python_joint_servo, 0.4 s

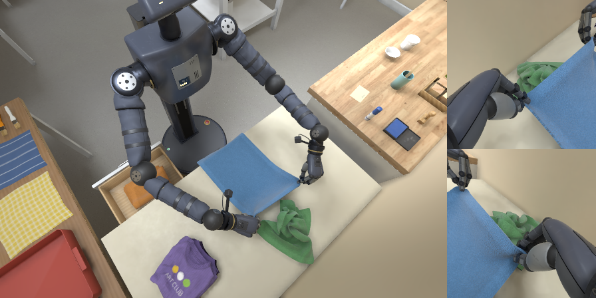R joints 59 29 -55 60 88 -43 -15, 716 -132 907, 5 41 -91, 86 45 25, 0, tips 14 39 125, 21 53 126, 4 50 127, -12 47 122, -28 49 110. L joints 54 21 -33 55 74 -54 -22, 728 139 912, 6 -42 -91, -85 46 -26, 0, tips 13 -54 121, 23 -52 126, 3 -46 124, -13 -47 122, -28 -49 110. Torso joints 701. Base. Camera 683 -291 1839, -29 26 -92, 63 77 2
right.servo_j([1.025, 0.505, -0.956, 1.040, 1.539, -0.752, -0.258])
right.gripper.move(0.000)
right.move_thumb(0.014, 0.039, 0.125)
right.move_index(0.021, 0.053, 0.126)
right.move_middle(0.004, 0.050, 0.127)
right.move_ring(-0.012, 0.047, 0.122)
right.move_little(-0.028, 0.049, 0.110)
left.servo_j([0.936, 0.363, -0.574, 0.953, 1.300, -0.944, -0.380])
left.gripper.move(0.000)
left.move_thumb(0.013, -0.054, 0.121)
left.move_index(0.023, -0.052, 0.126)
left.move_middle(0.003, -0.046, 0.124)
left.move_ring(-0.013, -0.047, 0.122)
left.move_little(-0.028, -0.049, 0.110)
torso.move(0.701)
base.move(0.000, 0.000, 0.000)

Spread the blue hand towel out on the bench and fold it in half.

right.servo_j([1.025, 0.510, -0.957, 1.048, 1.537, -0.752, -0.254])
right.move_thumb(0.020, 0.078, 0.105)
right.move_index(0.019, 0.031, 0.116)
right.move_middle(0.005, 0.037, 0.120)
right.move_ring(-0.012, 0.048, 0.122)
right.move_little(-0.027, 0.050, 0.110)
left.servo_j([0.934, 0.367, -0.574, 0.962, 1.296, -0.944, -0.373])
left.move_thumb(0.020, -0.078, 0.105)
left.move_index(0.019, -0.030, 0.115)
left.move_middle(0.005, -0.039, 0.119)
